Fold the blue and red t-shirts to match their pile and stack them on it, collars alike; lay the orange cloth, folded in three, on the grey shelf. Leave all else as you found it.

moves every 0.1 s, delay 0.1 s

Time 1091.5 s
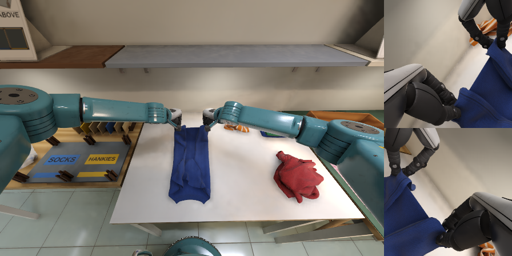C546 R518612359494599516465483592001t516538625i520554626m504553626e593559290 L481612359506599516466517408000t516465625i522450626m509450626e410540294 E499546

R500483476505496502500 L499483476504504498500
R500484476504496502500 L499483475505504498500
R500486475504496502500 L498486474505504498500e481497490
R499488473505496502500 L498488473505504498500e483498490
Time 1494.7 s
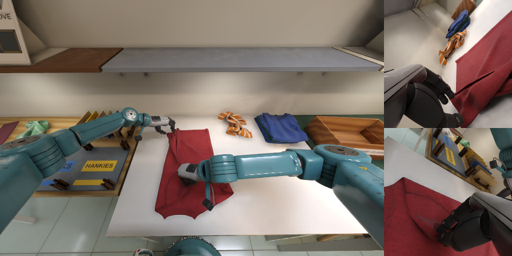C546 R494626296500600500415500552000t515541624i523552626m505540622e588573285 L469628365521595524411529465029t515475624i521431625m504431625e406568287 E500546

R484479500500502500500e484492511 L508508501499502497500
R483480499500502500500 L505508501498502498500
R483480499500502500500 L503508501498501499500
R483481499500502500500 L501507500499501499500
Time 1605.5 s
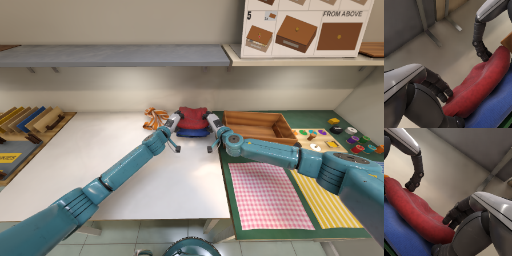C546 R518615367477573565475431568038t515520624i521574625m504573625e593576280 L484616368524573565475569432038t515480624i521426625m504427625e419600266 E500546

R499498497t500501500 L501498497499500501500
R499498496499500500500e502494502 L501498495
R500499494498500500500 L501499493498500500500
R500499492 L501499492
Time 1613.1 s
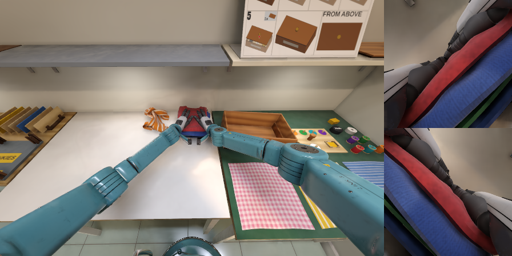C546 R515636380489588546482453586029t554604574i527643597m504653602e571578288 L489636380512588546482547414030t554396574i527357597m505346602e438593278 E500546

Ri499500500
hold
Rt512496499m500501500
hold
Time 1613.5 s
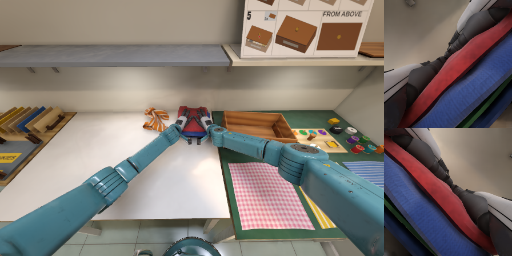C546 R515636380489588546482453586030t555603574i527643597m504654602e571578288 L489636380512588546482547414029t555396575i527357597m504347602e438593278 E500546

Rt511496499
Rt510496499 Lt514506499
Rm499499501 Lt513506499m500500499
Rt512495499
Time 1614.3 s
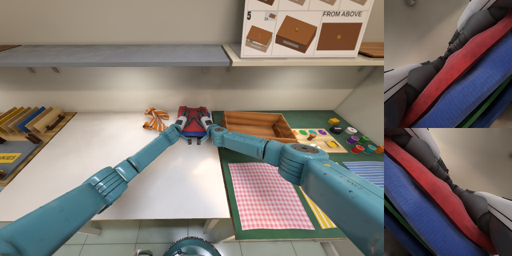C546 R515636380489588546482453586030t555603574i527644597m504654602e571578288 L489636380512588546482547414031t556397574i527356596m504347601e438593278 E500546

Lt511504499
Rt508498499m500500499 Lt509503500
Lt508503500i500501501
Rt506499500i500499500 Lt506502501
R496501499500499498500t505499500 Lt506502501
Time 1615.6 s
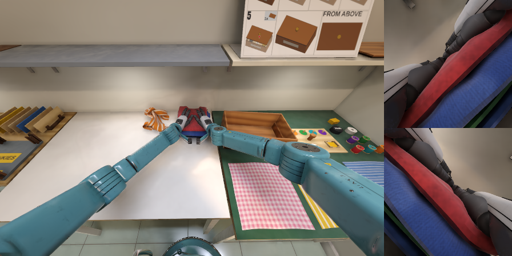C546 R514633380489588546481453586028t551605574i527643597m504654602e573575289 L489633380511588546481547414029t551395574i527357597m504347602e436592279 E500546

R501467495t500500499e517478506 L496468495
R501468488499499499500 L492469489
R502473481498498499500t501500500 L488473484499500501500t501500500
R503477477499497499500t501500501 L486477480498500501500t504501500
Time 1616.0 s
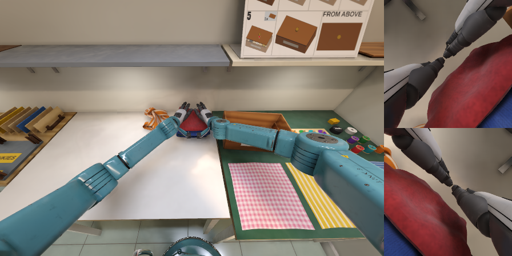C546 R515620376489589545480453586028t551605573i527643597m504654602e582567290 L487620377511588546480547414029t551395575i527356597m504347602e427591279 E500546

R503480474499497499500t502500501 L484479478
R503482472498498500500t503499501e521487496 L483482476498500500500
R502484470498498500500 L482485476498500500500t502500500
R502486469497497499500 L481486476498500500500
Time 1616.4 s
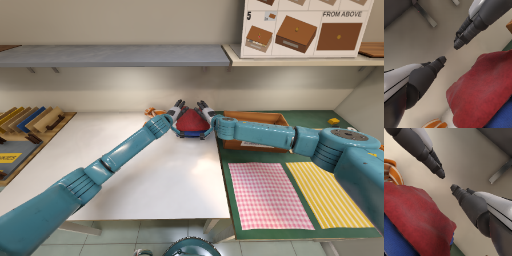C546 R516611365488589543477455586029t555604574i527643597m504654602e591563288 L480611367510589544480545413030t555396575i527356597m504347602e416591275 E500546

R502487469497497499500 L480488476497500501500e474496491
R501488468497497499500 L480489477497499501500t501500500e475495492
R501490467497496499500t501500500 L481490478497499501500
R500491467497496499500 L481491479497499500500
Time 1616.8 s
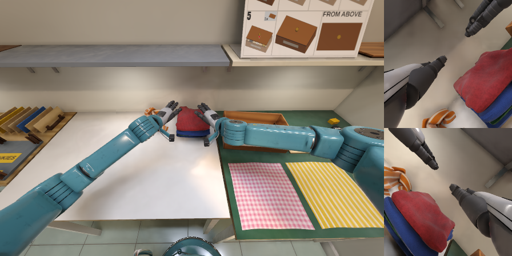C546 R516606351487591539472459587029t556604575i527643597m504654602e598559285 L472606357509591541480542411030t557397575i527356597m504347602e405590270 E500546

R500492467497496499500t501500500e511492495 L480492479497498500500t497499500
R500493467497496499500t497501500e510492495 L480493479497498501500
R500495467497496499500e510495494 L480495480497498501500
R499496467497496499500t499500500e507497495 L481496480496498501500t501500500
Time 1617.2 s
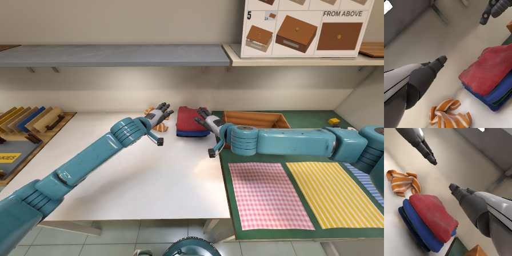C546 R516602336486593535466462586029t555604575i527643597m504654602e603557282 L463602347508592537481538409030t555396575i527356597m504347602e397588265 E500546

R499498472497497499500e505498497 L483498483t501500500
R499499479498498499500 L487499488498499500500
R500500487t501500500 L493499493t501500500
R500500495499499499500 L498500497499500500500
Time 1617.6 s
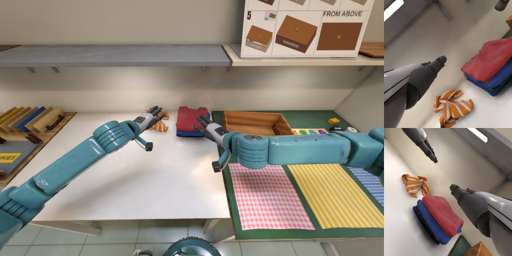C546 R516601325486594532463465586029t555604574i527643597m504654602e605557281 L457601341507594534483535408030t556396575i527356597m504347602e391586261 E500546

hold
Lt497499500
Rt501500500
hold
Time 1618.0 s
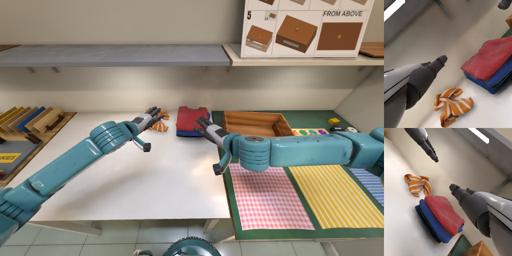C546 R516601324487594531462466586029t556604575i527643597m504654602e605556281 L456601340507594534483534408030t556396574i527356597m504347602e391586261 E500546

Lt500501500i500501501
Rt497501500 Lt513510505i499506506m500503503
Lt524536522i497514514m500512511
Lt514565539i496528522m500526518
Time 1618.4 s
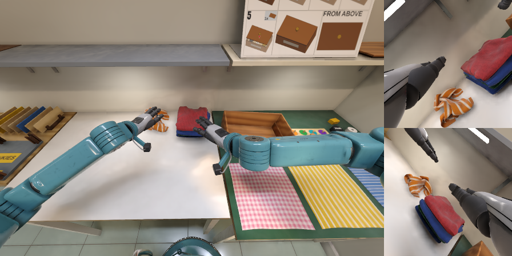C546 R516601324487594531462466586029t556604574i527643597m504654602e605556281 L456601340506594534483534408031t560400577i526360600m504348604e391586261 E500546

Rt501500500 Lt478588545i496530521m500538519
Lt446585531m500534512
Lt446559513i498513506m500522506
Rt501500500 Lt468529500
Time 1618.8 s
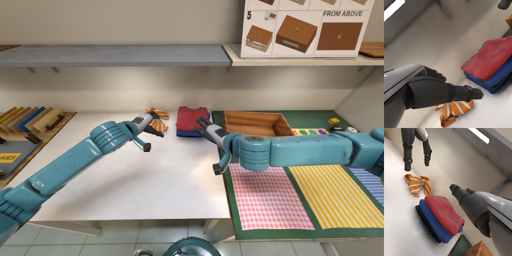C546 R516601324487594531462466586029t556604574i527643597m504654602e605556281 L456601340507594534483534408088t541492626i522390623m504388624e391586261 E500546

Lt489513497
Ri500500501 Lt493505498m500501500
Rt511491505i499495507m500497503
Rt522465522i497485515m500485512
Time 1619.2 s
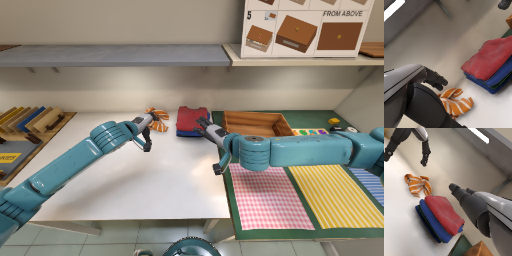C546 R516601324487594531462466586030t557603574i527643597m504653602e605556281 L456601340506594534483534408096t518512623i521394624m504393626e391586261 E500546

Rt512435539i495470523m500469519
Rt477412545i496470520m500465518
Rt442414531i497479512m500470511
Rt446441512i499488505m500481505
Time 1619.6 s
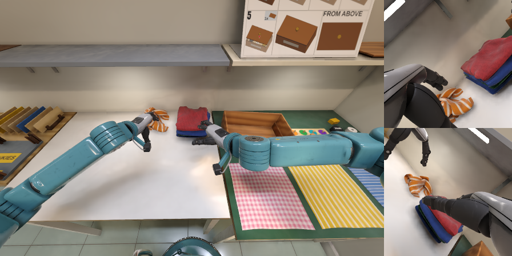C546 R516601324487594531462466586070t563532619i522614621m504621622e605556281 L456601340506594534483534408096t515512623i521394624m504394625e391586261 E500546

Rt463470499i499495502m500490502
Rt487488497
Rt495495499
hold
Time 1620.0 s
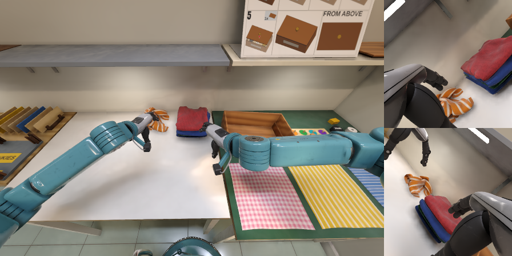C546 R516601324487594531462466586096t516489623i521606624m504607625e605556281 L456601340506594534483534408096t515512623i521394624m504394625e391586261 E500546

hold
hold
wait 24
B500501500
B501508500
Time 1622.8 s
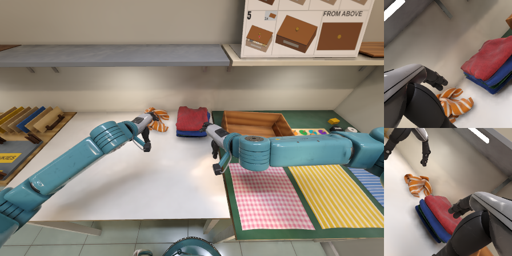C546 R516601324487594531462466586096t515488623i521606624m504607625e605556281 L456601340506594534483534408096t515512623i521394624m504394625e391586261 E500546

B503520500
R498500500500500500500 B505534500
B507545500
R498500500 B509552500
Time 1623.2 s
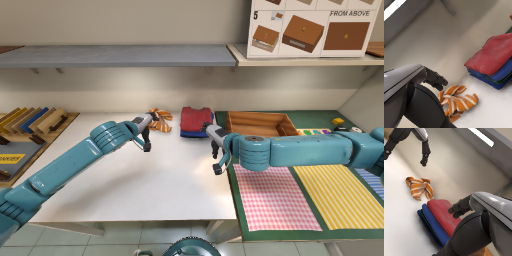C546 R516601324486594531462466586096t515488623i521606624m504607625e602556282 L456601340506594534483534408096t515512623i521394624m504394625e388586262 E500546

B509557500
B509559500
B509557500
B508551500
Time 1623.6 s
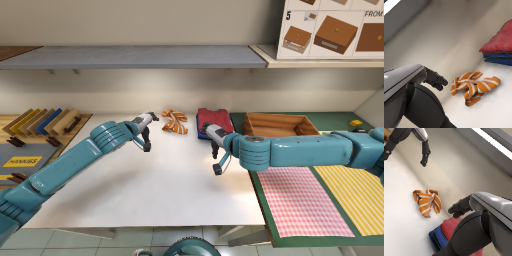C546 R516601324486594531462466586096t515488623i521606624m504607625e602556282 L456601341507594534483534408096t515512623i521394624m504394625e388586262 E500546

B507543500
B505533500
B503521500
hold
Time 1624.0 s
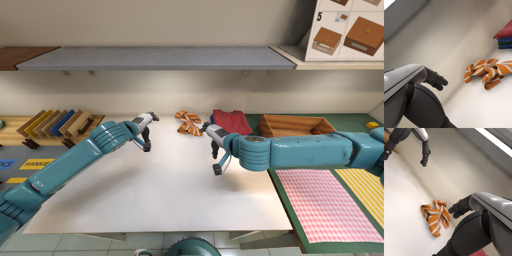C546 R516601324487594531462466586096t515488623i521606624m504607625e605556281 L457602340507594534483534408096t515512623i521394624m504394625e391586261 E500546

hold
hold
hold
hold
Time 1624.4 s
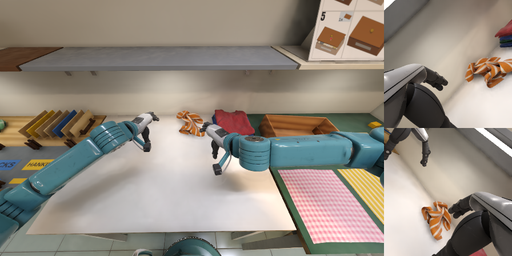C546 R516601324486594531462466586096t515488623i521606624m504607625e605556281 L456601340506594534483534408096t515512623i521394624m504394625e391586261 E500546

hold
hold
hold
hold
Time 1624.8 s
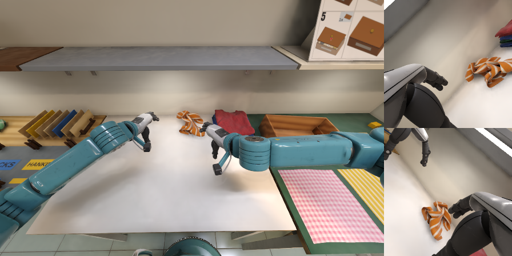C546 R516601324486594531462466586096t515488623i521606624m504607625e605556281 L456601340506594534483534408096t515512623i521394624m504394625e391586261 E500546

R500501505499500500500t500506502i500491502m500495500 L503501502499503500500t500490502i500509502m500505500
R500503510498501499500t500512502i500485502m500489500 L507503504497506501500t500484502i500514502m500510500
R500504516496501498500t500514501i500484501m500488500 L511505506496508501500t500484501i500515501m500512500
R500506520495501498500t500511500i500489500m500488500 L513506508495510501500t500488500i500511500m500512500
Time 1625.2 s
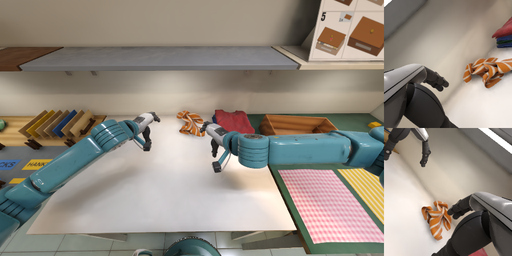C546 R516602327488595529462468587088t515494624i521595626m504600625e603556282 L458602341507595531477532408084t515501625i521405626m504400625e392585264 E500546

R500507522495502498500i500490500m500488500 L515506510494511502500t500490500i500509500m500512500
R500507523495503498500i500489500m500488500 L516507511495512502500t500487500i500511500m500512500
R500508524495503498500t500501498i500489500m500488500 L516508512495512502500t500486500i500510500m500512500
R501509524495503498500t500507499i500489500m500488500e488494509 L516509513495511502500t500489500i500510500m500512500
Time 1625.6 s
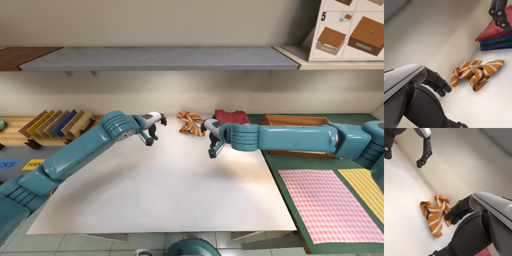C546 R516605336491597522464477590064t515504625i521581626m504585625e599555286 L465606345509597522461524411056t515487625i521418626m504415625e396583270 E500546

R501509525495503498500t500511500i500489500m500488500 L517508514495511502500t500491500i500512500m500512500
R502509526495503498500t500512500i500494500m500489500 L517509514495511502500t500498500i500506500m500511500
R502510525495503498500t500512500i500496500m500495500 L517509515496510502500t500498500i500506500m500505500
R502510525496504499500t500511500m500496500 L517510515496509503500i500504499m500501499
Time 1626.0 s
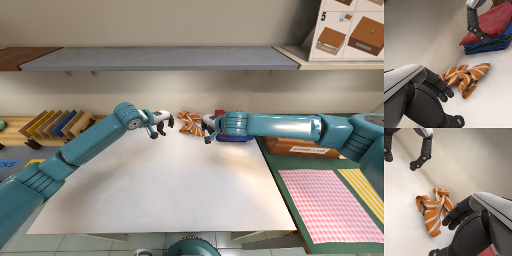C546 R517610347495599514468485594041t515515624i521570626m504571625e593553290 L472610351508599513447515417034t515478625i521429626m504429625e404580278 E500546

R502510525496505499500t500502500i500496500 L517511516496509503500t500491498i500508498m500502499
R503511524496505499500t500510498i500491498m500494499 L516511517496509503500t500499500i500501500m500501500
R503511524496505499500t500503500i501500500m499500500 L516511517497509503500t500494499i500503500m500503500
R503511523496505499500t500508499i500497499m500498499e481500507 L515511517497508503500t500502501i500497501m500500501
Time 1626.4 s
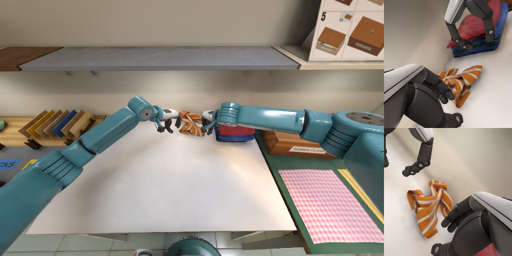C546 R518614357497600508474492596027t516524624i521564625m504567625e586554293 L479614358505600506435507424027t515474624i521434625m504431625e414577285 E500546

R502509519497504499500t500499501i500505501m500502501 L512509514498506502500
R501506513499503499500 L509506510499504501500
R501503506 Lt500501500
R501501502500501500500m500501500
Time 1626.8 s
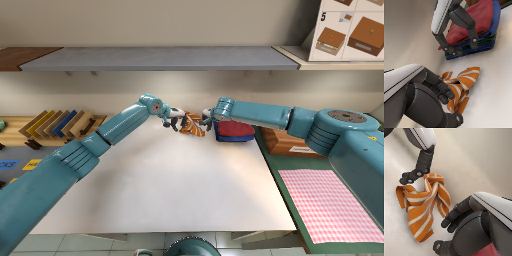C546 R519618364499600504479496598028t515525624i521568626m504568626e581555294 L484618363503600502429503430029t515475625i521432625m504431626e422575289 E500546

R500500500
L500500500
Rt500498500i500502500m500502500 Lt500502500i500497500m500498500
R500501503501500500500t500493500i500508500m500507500 L502501502501499499500t500508500i500492500m500493500
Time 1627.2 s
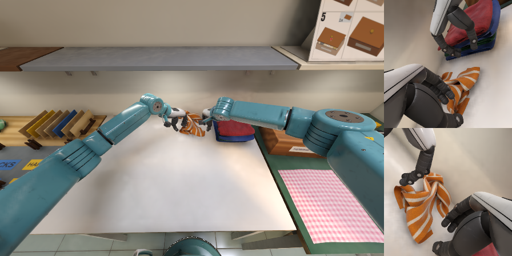C546 R519618365499600503480496598029t515525625i521569626m504569626e581555295 L484618363503600502429504430029t515475624i521432626m504431626e422575289 E500546

R499502506503500500500t500492500i500508500m500508500 L504502505502498498500t500508500i500492500m500492500
R499503508505501501500 L506503507504497497500i500494500
R499504509506502501500 L507504508505496496500
R498505510506502501500 L507506509505496495500
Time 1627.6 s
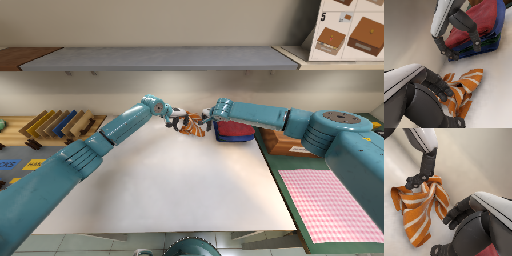C546 R519619368498600508481491598044t515517625i521577626m504577626e580557294 L486619365506600507432509428045t515483624i521424626m504423626e423577288 E500546

R498506511507501502500 L507507509506496495500
R499508511507501502500 L507507508507495495500
R499508510508502501500 L507507507507495494500
R498509509508502501500 L506508507507495494500
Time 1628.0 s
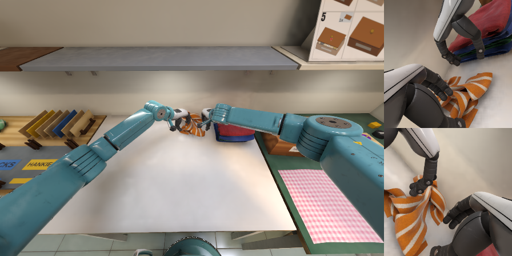C546 R518622373497598518483481597045t515517625i521577626m504577626e577561294 L489622369513598516438520424046t515483624i521423626m504422626e425581286 E500546

R498509508508501502500 L504509507507495494500
R499509508507501501500 L504509506508495494500
R499508507507501501500 L504509505508495495500
R499509506507501501500 L503509504508496495500
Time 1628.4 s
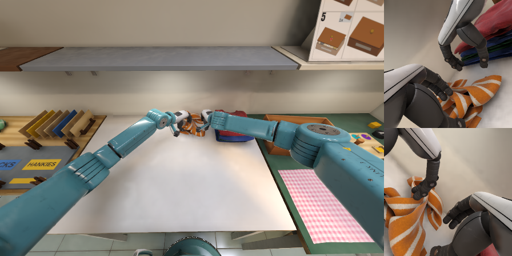C546 R517625377496596529486471595045t515517625i521577626m504577626e575566293 L492625373520594527446534423046t515483624i521423626m504422626e426586283 E500546

R499511504507501501500e495511497 L502510504508496495500
R499512503505501501500 L501512503505497497500
R499513502 L501512501502498499500
R500510501 L500510501
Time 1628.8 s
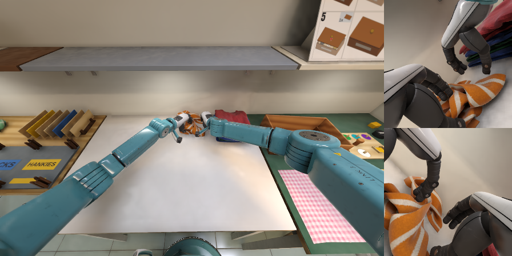C546 R517630379495593537487463592045t515517625i521577626m504577626e573570291 L493629375523590537452543424046t515483624i521423626m504422626e429590280 E500546

R500507500 L500508500
R500504500 L500504500
hold
hold
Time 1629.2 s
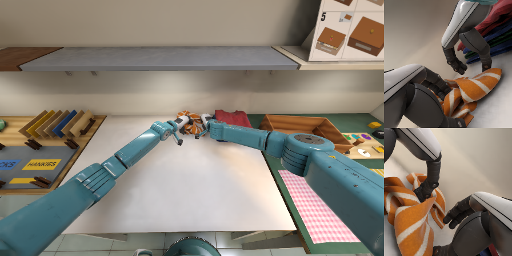C546 R517632379495593537487463592045t515517624i521577626m504577626e572571291 L493632375523590537452544424045t515483624i521423626m504422626e430591280 E500546

hold
R501501499501500500500t500499500 L500500499501500499500t500501500
R502501496502500500500 L499501498502499498500
R503501493 L499501496503498498500
R504501492502501500500t500498500 L499501494503498499500
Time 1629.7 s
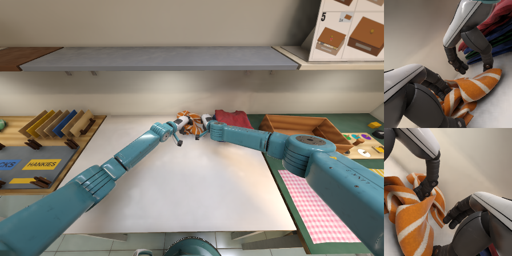C546 R517632377495592538487461591044t515518624i521577626m504577626e574572290 L492632374524589540454547424045t515482624i521423626m504422626e429593277 E500546

R504501491t500497500 L498501493502498499500t500502500
R503501491 L497501492502499499500
R502501491 L497501492501499499500t500503500
R503501491501501500500t500496501 L497501492501499499500
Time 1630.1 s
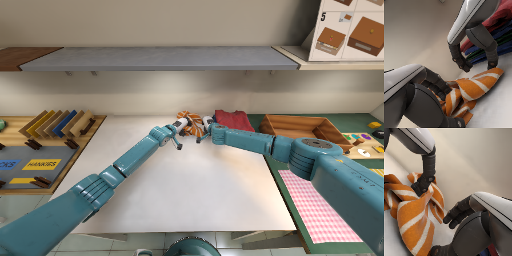C546 R519632374495592540488460591044t515518624i521577626m504577626e578573289 L492632371525587542456549425045t515482624i521423626m504422626e428597273 E500546

R502501491 L497501492501498500500
R501501490e507500499 L497501493
R501502490500501500500t500496500e506499499 L498501493500499500500t500504501
R501502490 L497501493500498500500
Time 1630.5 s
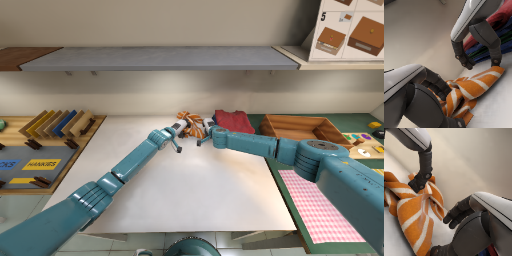C546 R519632369495591541490459591044t515518625i521577626m504577626e581573288 L490632367524587544458550424045t515483624i521423626m504422626e427600269 E500546

R501502490 L496501492t501504501
R501502490t500495500 L497501492500499500500
R501502491 L497502493500498500500
R501502490500501500500 L497502493
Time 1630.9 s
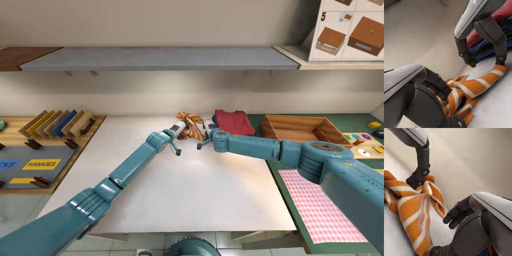C546 R520632366495591541490459591045t515517624i521577626m504577626e583574286 L489632364523586545460550423045t516483625i521423626m504422626e427602265 E500546

R501502490t499496500 L497502493500499500500t500504500
R500502491 L496502493500498500500
R500502493 L497502494
R500502494 L499502496
